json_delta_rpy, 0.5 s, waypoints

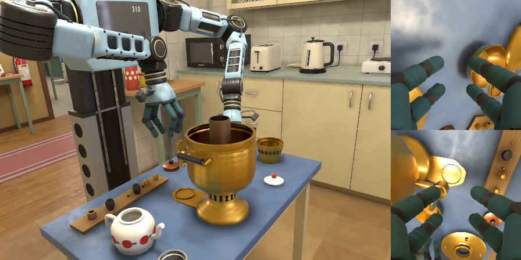R 329 -74 206, 14 1 -99, -96 -24 -13, 32, tips 19 -24 131, 19 24 131, -19 24 131, -19 -24 131. L 384 173 74, 25 -43 -87, 44 -75 50, 26, tips 19 21 131, 19 -21 131, -19 -21 131, -19 21 131. Base. Camera 910 -619 476, -62 71 -33, 77 64 -6

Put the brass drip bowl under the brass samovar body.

{"right": {"position": {"x": -46.5, "y": -116.9, "z": -81.2}, "rotation": {"roll": -1.6, "pitch": 5.7, "yaw": 37.0}, "grip": 0.30, "thumb": {"thumb_x": 0.0, "thumb_y": -1.2, "thumb_z": 0.6}, "index": {"index_x": 0.0, "index_y": 1.1, "index_z": 0.5}, "middle": {"middle_x": 0.0, "middle_y": 0.9, "middle_z": -0.1}, "ring": {"ring_x": 0.0, "ring_y": -0.9, "ring_z": -0.1}}, "left": {"position": {"x": -5.3, "y": -39.5, "z": 0.2}, "rotation": {"roll": -0.2, "pitch": -0.4, "yaw": 0.0}, "thumb": {"thumb_x": 0.0, "thumb_y": 0.2, "thumb_z": 0.5}, "index": {"index_x": 0.0, "index_y": 0.4, "index_z": 0.1}, "middle": {"middle_x": 0.0, "middle_y": 0.3, "middle_z": 0.1}, "ring": {"ring_x": 0.0, "ring_y": -0.3, "ring_z": 0.1}}, "base": {"forward": 0.0, "left": 0.1, "turn_left": 0.0}}
